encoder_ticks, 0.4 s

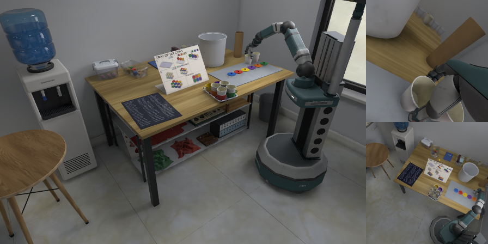R joints 74 43 76 24 0, 272 -667 831, 0 0 -100, 28 -96 0, 78, tips 15 1 125, 21 94 126, 4 94 125. Torso joints 477. Base. Camera 919 1623 1678, 0 -83 -56, -100 3 -4
2885,2539,2917,2316,2049,78,15,1,125,21,94,126,4,94,125,477,0,0,2048

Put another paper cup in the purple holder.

2885,2538,2921,2313,2049,69,15,6,125,21,89,126,4,87,125,477,0,0,2048
